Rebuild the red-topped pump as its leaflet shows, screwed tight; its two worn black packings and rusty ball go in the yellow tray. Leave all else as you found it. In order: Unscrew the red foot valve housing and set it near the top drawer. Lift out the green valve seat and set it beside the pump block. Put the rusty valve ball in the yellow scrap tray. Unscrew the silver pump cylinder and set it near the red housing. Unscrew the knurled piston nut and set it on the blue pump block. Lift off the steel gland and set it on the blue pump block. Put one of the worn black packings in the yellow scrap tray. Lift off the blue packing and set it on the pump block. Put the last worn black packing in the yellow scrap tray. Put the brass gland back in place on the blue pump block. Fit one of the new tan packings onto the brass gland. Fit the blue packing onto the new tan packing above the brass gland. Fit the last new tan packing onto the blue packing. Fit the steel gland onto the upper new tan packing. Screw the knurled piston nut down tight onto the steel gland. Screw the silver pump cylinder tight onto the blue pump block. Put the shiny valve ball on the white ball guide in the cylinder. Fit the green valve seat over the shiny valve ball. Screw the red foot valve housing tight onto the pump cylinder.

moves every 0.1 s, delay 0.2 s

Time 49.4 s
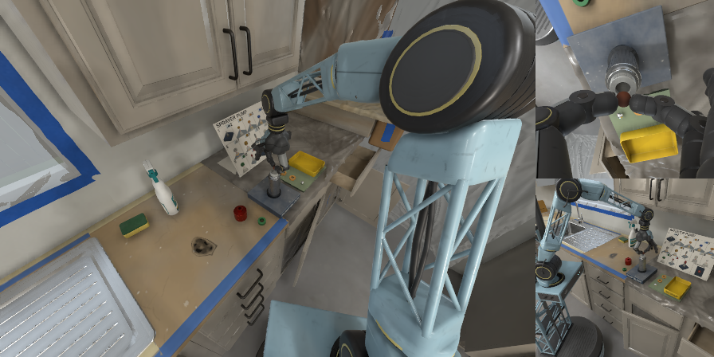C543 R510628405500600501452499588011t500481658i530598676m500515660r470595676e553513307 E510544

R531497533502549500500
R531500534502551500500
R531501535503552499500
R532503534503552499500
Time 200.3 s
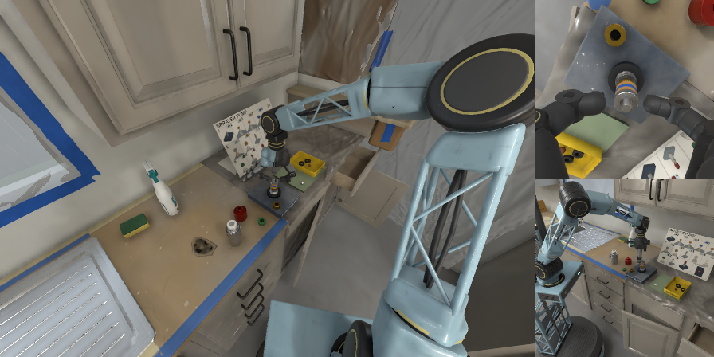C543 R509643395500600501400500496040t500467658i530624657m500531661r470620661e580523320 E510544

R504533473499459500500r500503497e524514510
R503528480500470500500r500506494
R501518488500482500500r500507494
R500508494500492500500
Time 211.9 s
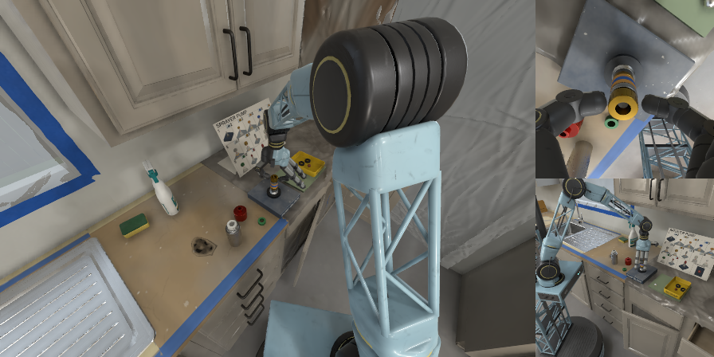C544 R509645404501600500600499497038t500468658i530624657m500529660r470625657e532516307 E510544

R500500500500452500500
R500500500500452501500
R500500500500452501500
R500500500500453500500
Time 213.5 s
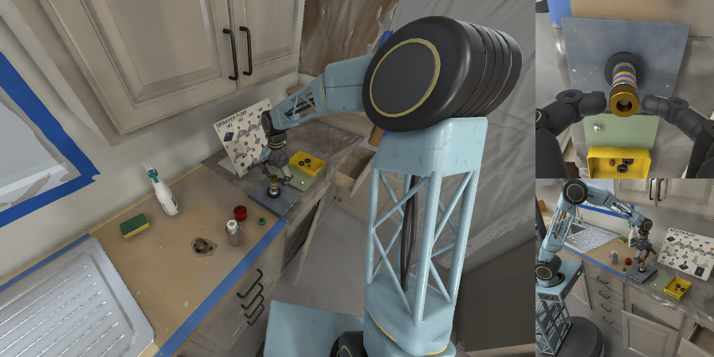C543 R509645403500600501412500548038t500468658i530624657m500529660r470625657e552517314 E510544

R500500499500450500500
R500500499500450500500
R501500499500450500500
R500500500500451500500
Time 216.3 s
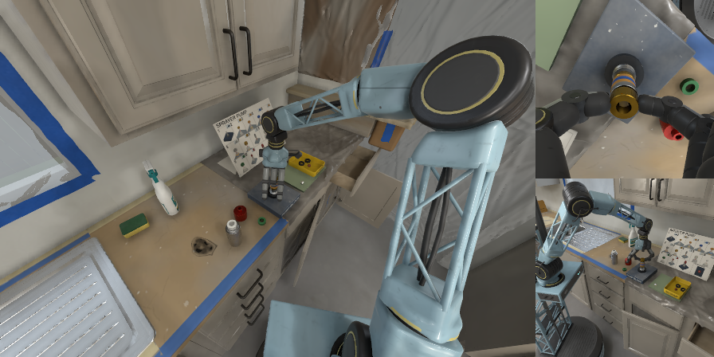C543 R509645403500600500473500404026t500473657i530605671m500523660r470607671e572523322 E510544

R499500502500550500500r500498501
R499500502500550500500
R500500502500550500500i500497501r500500499
R500500502500550500500r500499500
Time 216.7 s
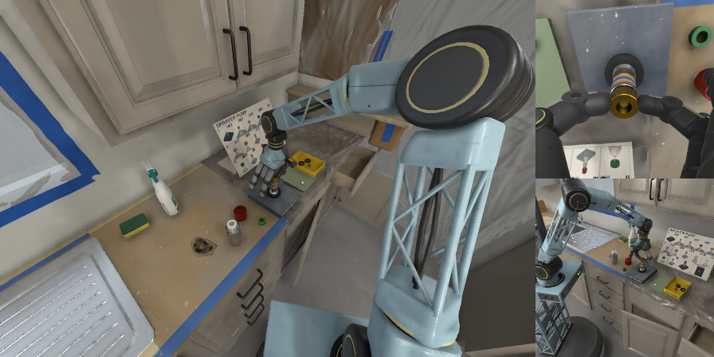C543 R508645403500600500417500444026t500474657i530597675m500523660r470603673e564520319 E510544

R500500503500550500500i500498501r500497501
R500500503500550500500r500494503e487498497
R501500503500550500500
R501501503499550500500r500495502
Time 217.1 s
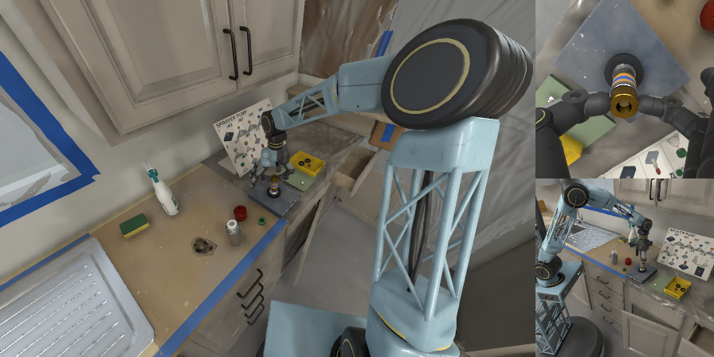C543 R508645403500600501400500510026t500473657i530595676m500523660r470600674e558518316 E510544

R502501503499550500500
R502501503499550500500
R502501502500550500500
R502501502500550500500
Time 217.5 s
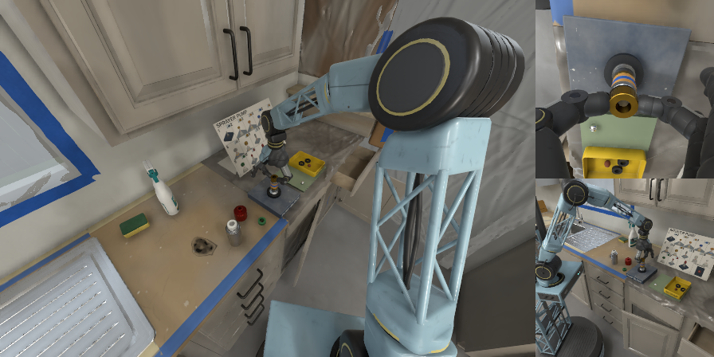C543 R508645403500600500430500571026t500473657i530595676m500522659r470595676e552517314 E510544

R503501502500549500500
R503501501500548500500
R503501501500548500500
R503501501499548500500
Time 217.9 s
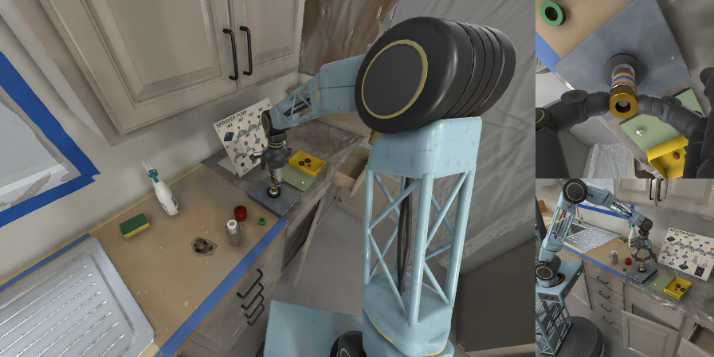C543 R508645404500600501491499600026t500473657i530595676m500522659r470595676e547516312 E510544

R503501501499548500500
R503501500500548500500
R503501500500548500500
R503501500500548500500
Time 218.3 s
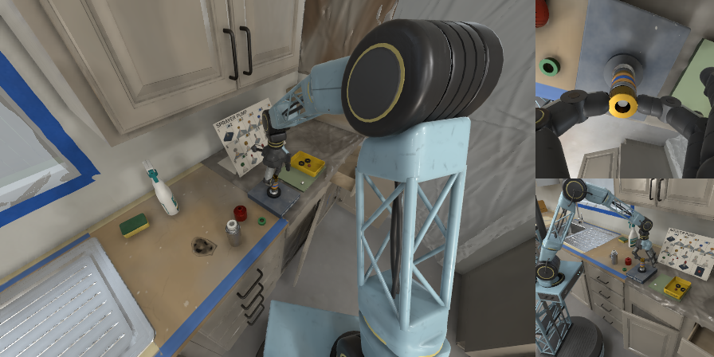C543 R509645404500600500555499584026t500472658i530595676m500521659r470595676e542516310 E510544

R502501500500548500500
R502501499500548500500
R502501499500548500500
R501501499500548500500
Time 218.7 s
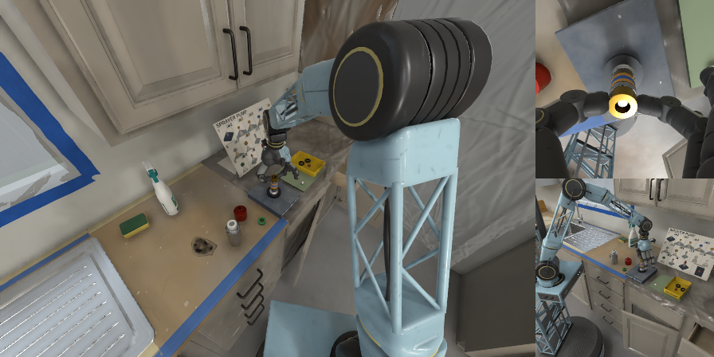C543 R509645404500600501595500532026t500472658i530595676m500521659r470595676e537516308 E510544

R501501499500548500500
R501501499499548500500
R501501500499547500500
R501501500500547500500
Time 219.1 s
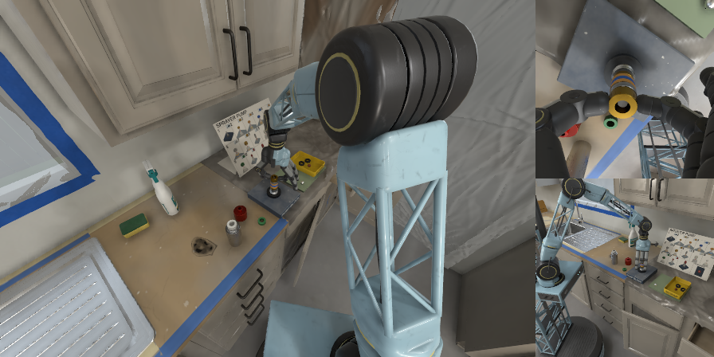C543 R509645403500600500594500466026t500472658i530595676m500521659r470595676e532516307 E510544

R500501500500548500500
R500501500500546500500t500506498m500491496r500499500
R500501500500537500500t500502499m500497499r500499500
R500501500500528500500t500499500m500499500r500501500
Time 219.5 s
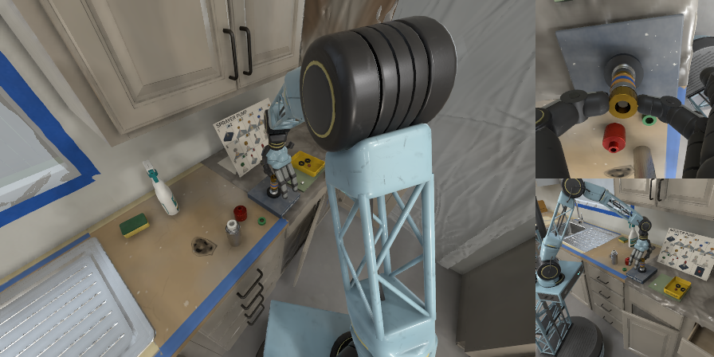C543 R509645403500600500554500416026t500473657i530595676m500522659r470595676e526516305 E510544

R500501501500521500500t500499500m500499500r500501500
R501501501500513500500t500499500m500500499
Rt500498500m500501500
Rt500496500m500502500
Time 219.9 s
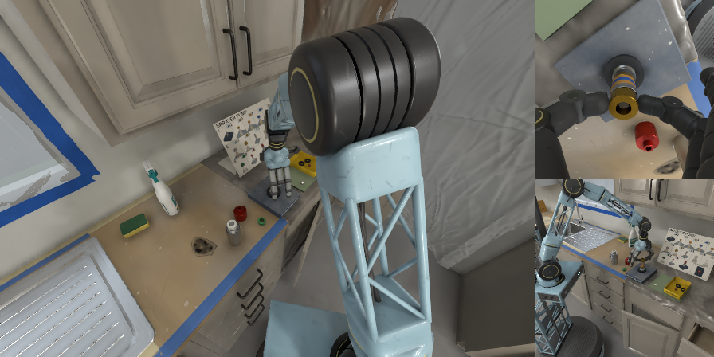C543 R509645403500600501525501403029t500471657i530595676m500524660r470596676e523517304 E510544

Rt500494500i500510495m500506500r500509495
Rt500497500i500519490m500506500r500518490
Rt500500501i500523486r500520488
R500500500500495500500i500515490m500501500r500518488e496501500
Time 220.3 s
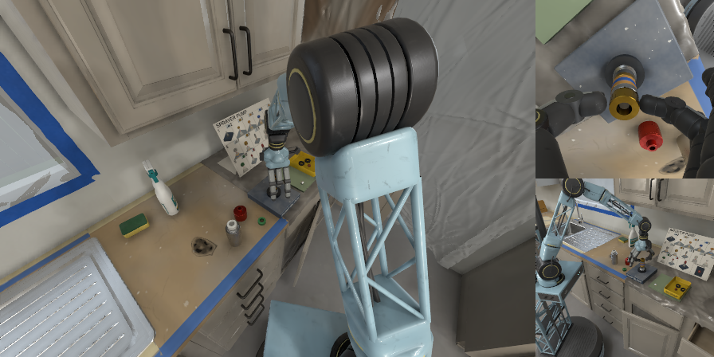C543 R509645403500600501524501403038t500467657i530604672m500529660r470604672e523517304 E510544

R500500500500483500500i500507494r500512491
R500500500500470500500t500501500i500505496r500508494
R501500500500460500500i500505496
R501499500500454500500i500508493r500502498
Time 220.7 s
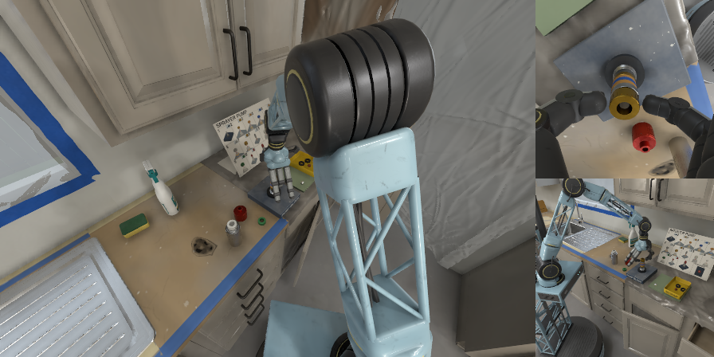C543 R509645403500600501544500410038t500468658i530617663m500530660r470623659e524517305 E510544

R500499500500452500500i500505495
R500499500500452500500r500502498
R501500500500453500500i500501499r500503497
R500500500500452500500
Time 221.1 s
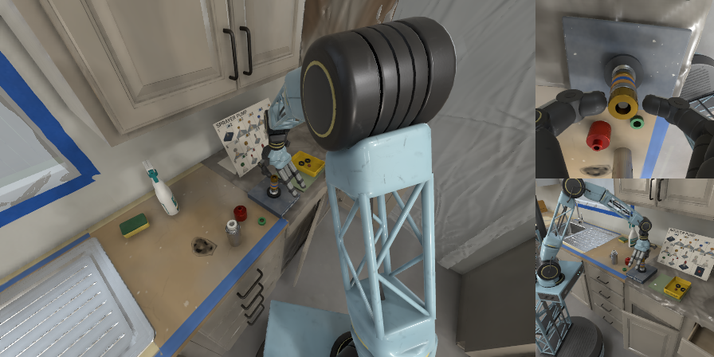C543 R509645403500600500589500455038t500468658i530624657m500530660r470622659e529516306 E510544

R500500501500452500500
R500500501500452500500r500504496
R501500500500453500500
R500500500500453500500
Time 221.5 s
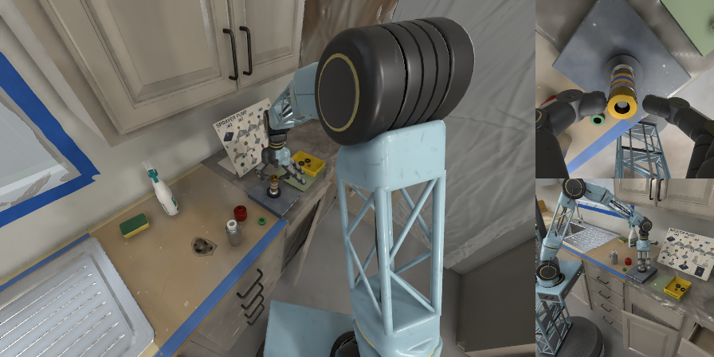C543 R509645404501600500598499521038t500468658i530625657m500530660r470622660e534516308 E510544

R500500500500453500500
R500500501500452501500r500503497
R500500500500452501500
R500499500500452500500r500504496
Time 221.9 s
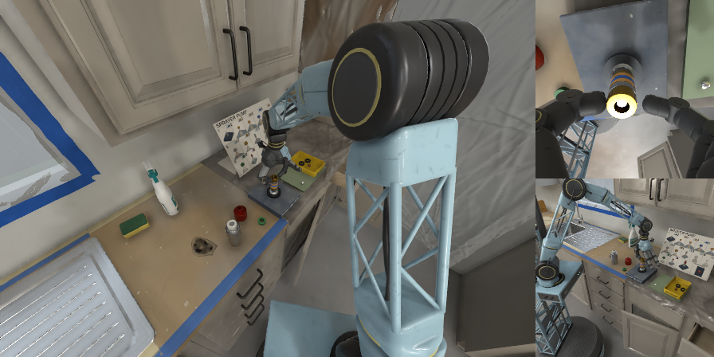C544 R509645404501600500564499576038t500468658i530625657m500530660r470622660e539516310 E510544

R499500500500453500500
R499500500500453500500r500503497
R500500500500452500500
R500499500500452500500
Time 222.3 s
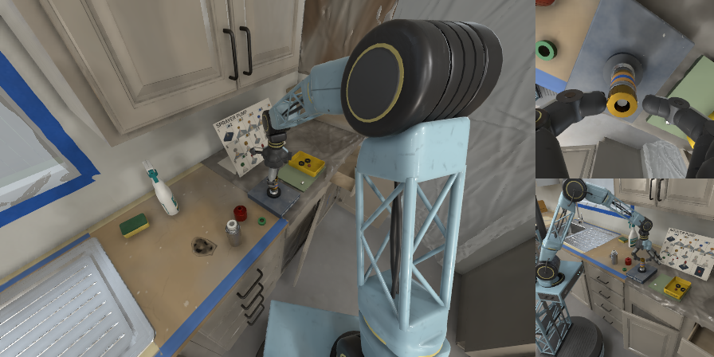C543 R509645404500600500504500600038t500468658i530625657m500530660r470621660e544516311 E510544

R500499500500452500500
R500500500500452500500r500503497
R500500499500452500500
R500500499500451500500
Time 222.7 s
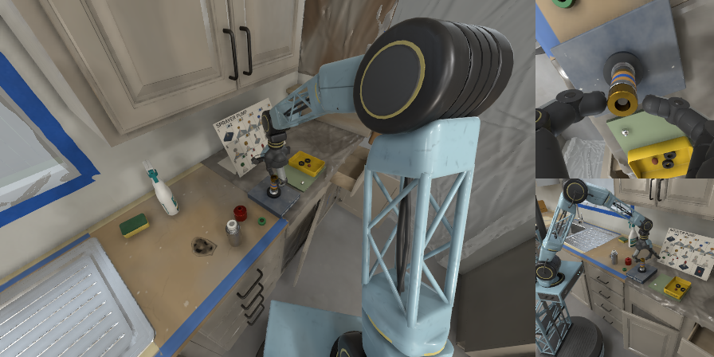C544 R509645404501600501440500580038t500468658i530625657m500530660r470620661e549516313 E510544

R500500499500450500500r500503497
R500500499500450500500
R500500499500451500500r500503497
R500500500500451500500r500503497
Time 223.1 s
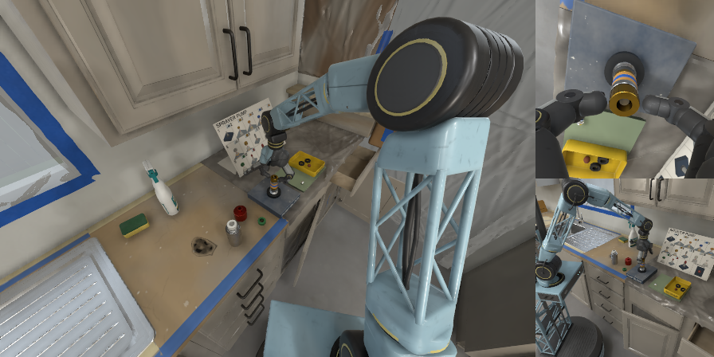C543 R508645403500600501403500524038t500468658i530625657m500530660r470618662e554517315 E510544

R500500499500450500500r500503497
R501499500500450500500
R501499499500450500500
R501500500500451500500
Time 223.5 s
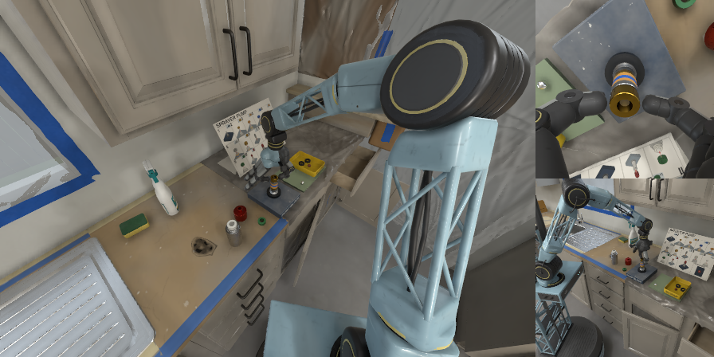C544 R509645403500600501410501456038t500468658i530625657m500530660r470616664e561519317 E510544

R500501499500451500500r500506495
R500500500500451500500
R501499499500450500500
R501500500500450500500r500505496
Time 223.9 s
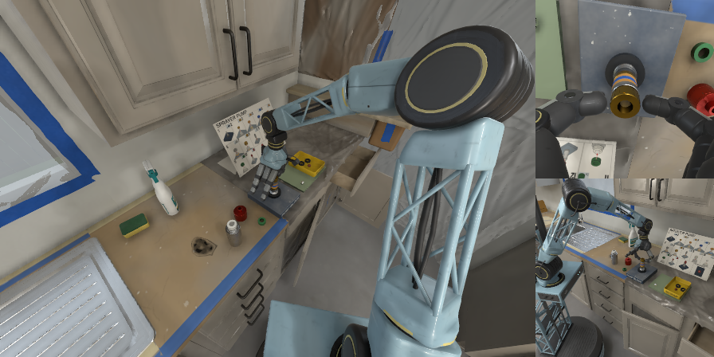C544 R509645403500600500459501409038t500468658i530625657m500530660r470617663e568521320 E510544

R501500500500450500500r500505496
R500500500500451500500r500506495
R501500500500455500500t500504500m500497500
R501500500500462500500t500505500m500496501e527517514
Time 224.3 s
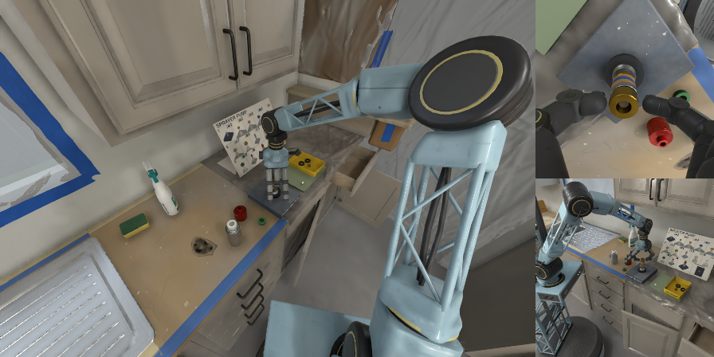C544 R509645403500600500527500404038t500468658i530625657m500530660r470623659e576525324 E510544

R500499500500474500500m500496501e527517513
R501500501500488500500t500499500m500495500
Rm500495500
Rm500495500
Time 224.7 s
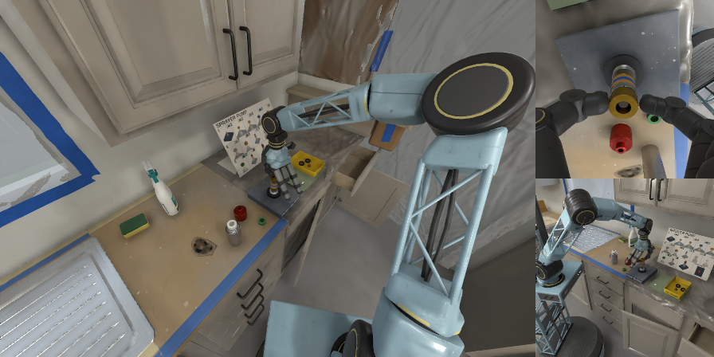C544 R509645403500600500562500421031t500471658i530625657m500525660r470623658e584530328 E510544

Rt500501499m500499499
Rt500509496i500496504m500487493r500499501
Rt500513494i500493506m500481489r500494505
R499500500500508500500t500510496i500493506m500485492r500490508
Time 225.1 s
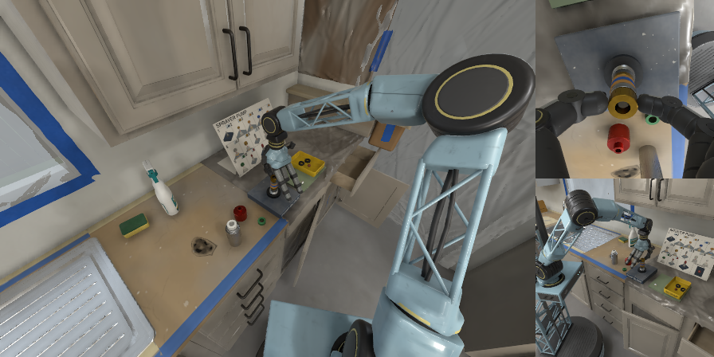C543 R509645403501600500562500421028t500471658i530624657m500522660r470623658e584530328 E510544

R499499499500520500500t500511496i500492506m500483492
R499499499500533500500i500492506r500492506
R499499499500544500500t500513494i500492506m500479489r500492505
R499500500500550500500t500516492i500492505m500474485r500492505
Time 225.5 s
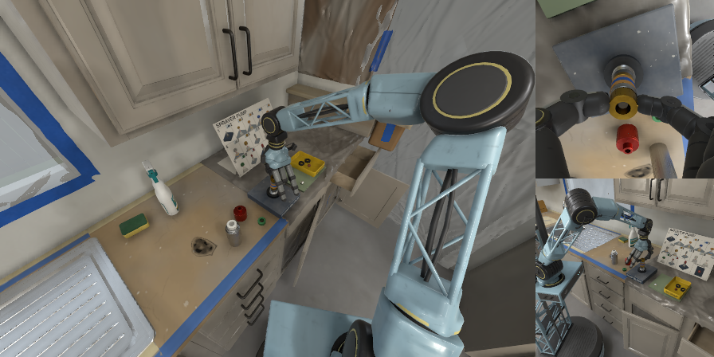C544 R509645403501600500541500409026t500473657i530614665m500522659r470613666e581528327 E510544

R498500500500551500500t500518491i500492505m500471483r500493504
R498500501500550500500t500520490i500493504m500468480r500492504
R498500501500550500500t500521489i500493504m500466478r500493504
R498500502501550500500i500494503r500493503
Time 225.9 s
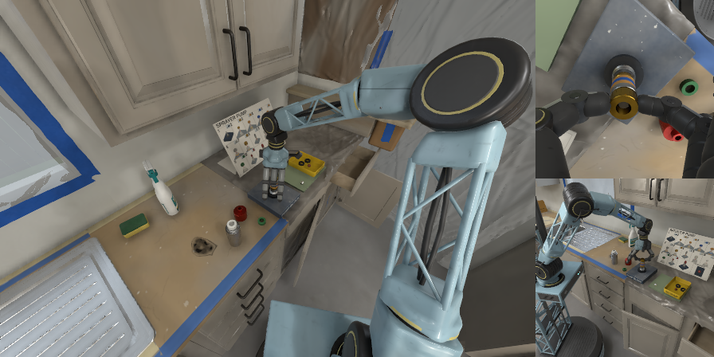C543 R509646403500600500473500404025t500474657i530605671m500522659r470604672e573523323 E510544

R498500502501550500500i500495502r500494503
R499500503501550499500
R499500503500550499500i500496502r500497501
R499500503500550499500
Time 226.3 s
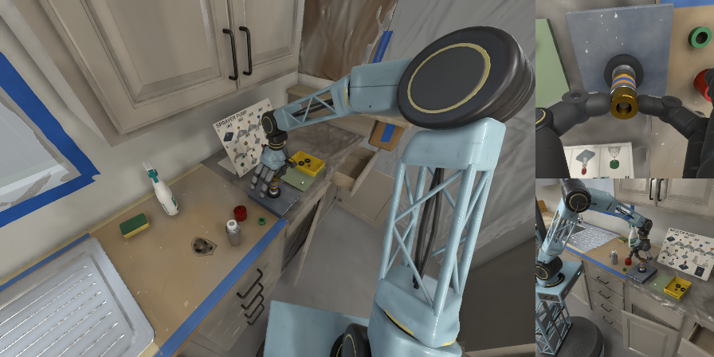C543 R509645403500600500417500444025t500474657i530598675m500523659r470596676e565520319 E510544

R500500504500550499500
R500500504500550499500
R501500504500550499500
R501500504500550499500
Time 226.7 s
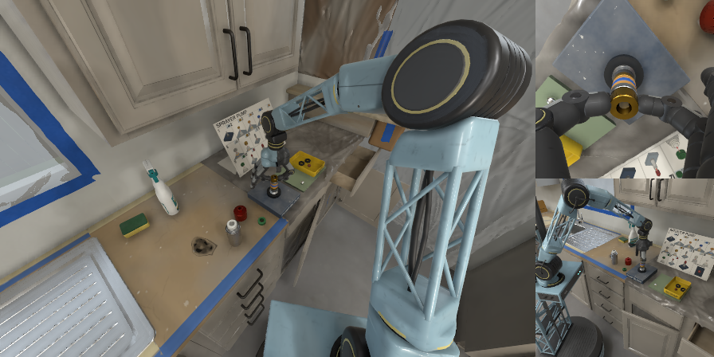C543 R508645403500600500400500510025t500474657i530595676m500522659r470594676e558518316 E510544

R502501504500550499500
R502501504500550499500
R503501504500550500500
R503501504499550500500
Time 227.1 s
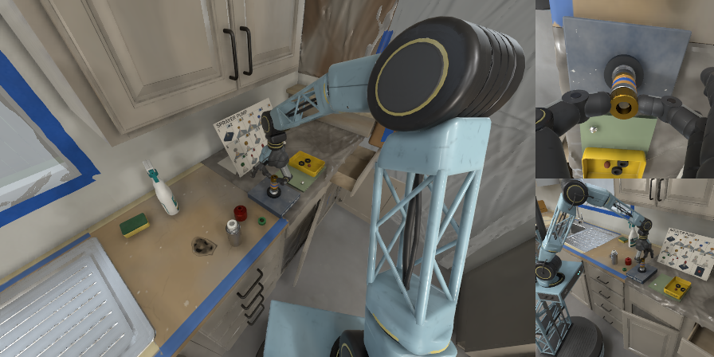C543 R508645403500600501430499571025t500474657i530595676m500522659r470594676e552517314 E510544

R504501503499549500500
R504501503499548499500
R505501502499548499500
R505501502499548500500
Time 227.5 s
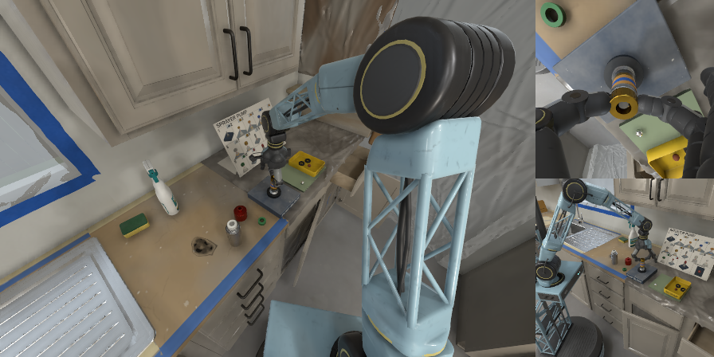C543 R508645404500600501491499600025t500474657i530595676m500522660r470594676e546516312 E510544

R505501501499548500500
R505501501499548500500
R505501500499548500500e492500498
R505501500500548500500
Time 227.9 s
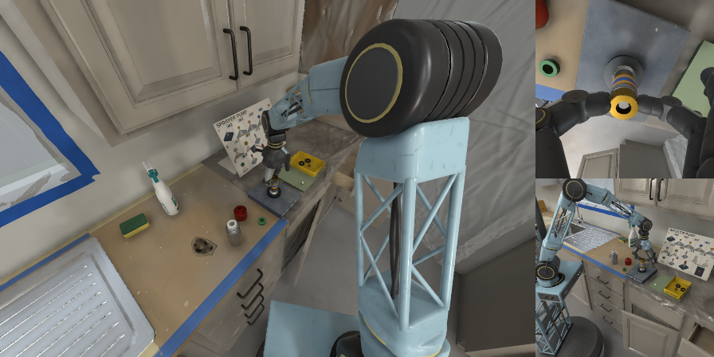C543 R508645404501600501554499584025t500474657i530595676m500522659r470594676e541516310 E510544

R504501499499548501500
R504501499499548501500
R504501498499545501500
R503501498500539500500
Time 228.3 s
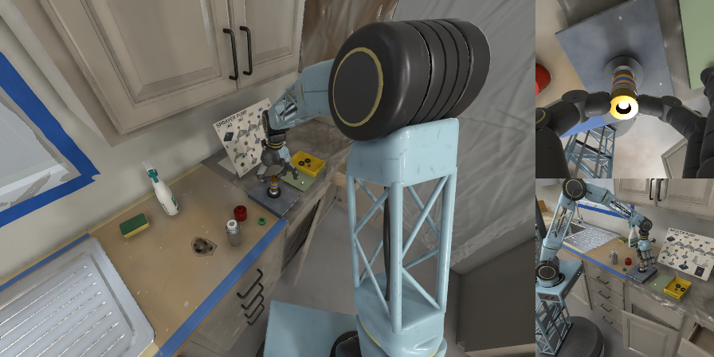C544 R509645404500600501595499532025t500474657i530595676m500522659r470594676e537516309 E510544

R503501498500535500500
R502501498500536501500
R502501498500537501500
R502501498500534501500
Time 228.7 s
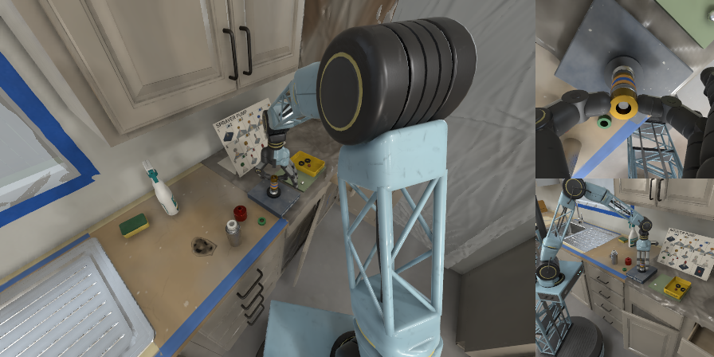C544 R509645404501600501598499480025t500474657i530595676m500522660r470594676e533516307 E510544

R501501498500530500500
R501501498500527501500
R501501498500525501500
R500501498500522501500
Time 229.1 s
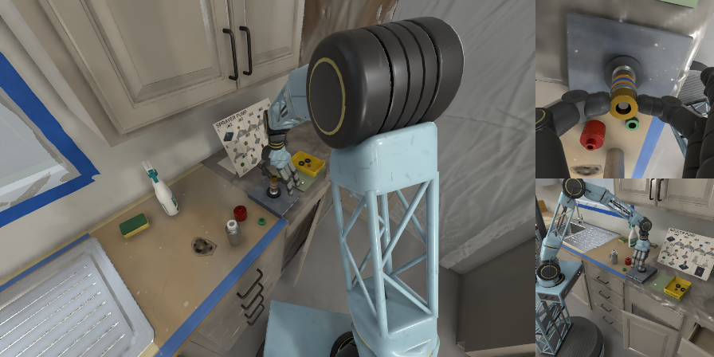C544 R509645403501600501580500440025t500474657i530595676m500522660r470594676e529516306 E510544

R500501499500520500500
R500501499500520500500
R500501499500520500500
R499501499501520501500
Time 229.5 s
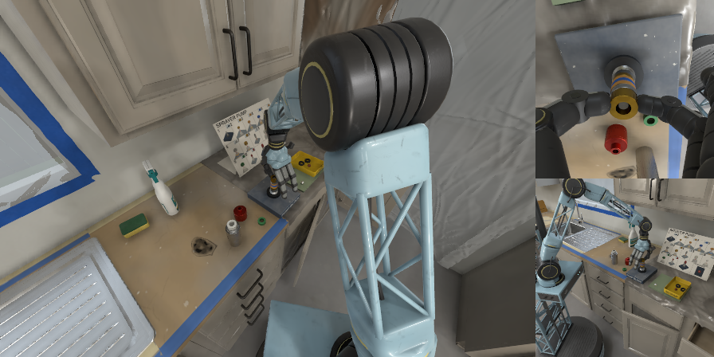C543 R509645403501600500559499419025t500474657i530595676m500522660r470594676e527517306 E510544

R499501499501520501500
R499502499501520500500
R499502500500519500500e486502497
R499502500500516500500e479504495
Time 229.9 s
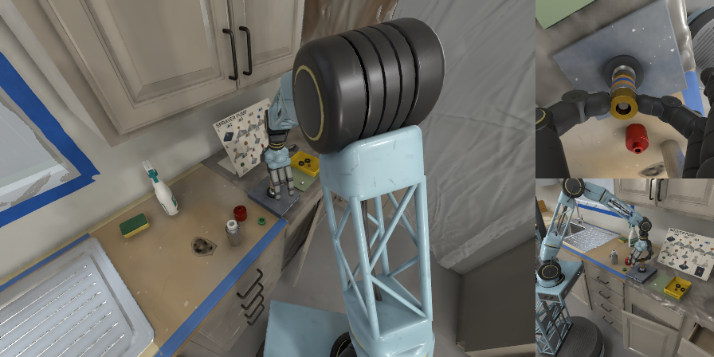C543 R509645403500600500535500406025t500474657i530595676m500522659r470594676e524517305 E510544

R499502500500514500500
R499502500501511500500
hold
hold
